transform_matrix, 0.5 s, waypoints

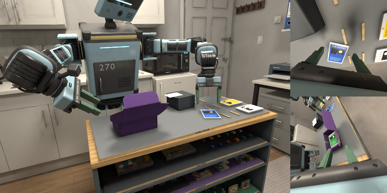R 626 -189 171, -23 73 -64, 89 -12 -44, 40. L 526 364 66, 19 -10 -98, 49 87 0, 90. Base. Camera 1167 -229 343, -89 35 -28, 38 92 -5
right matrix: 0.398 0.890 -0.225 0.626 0.672 -0.115 0.731 -0.189 0.625 -0.442 -0.644 0.171; gripper: 0.040
left matrix: -0.852 0.489 0.187 0.526 0.479 0.872 -0.099 0.364 -0.211 0.005 -0.977 0.066; gripper: 0.090
base: 0.000 0.000 0.000

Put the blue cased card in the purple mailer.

right matrix: 0.396 0.890 -0.225 0.626 0.673 -0.115 0.731 -0.190 0.625 -0.441 -0.645 0.171
left matrix: -0.856 0.482 0.188 0.525 0.472 0.876 -0.099 0.364 -0.212 0.004 -0.977 0.025
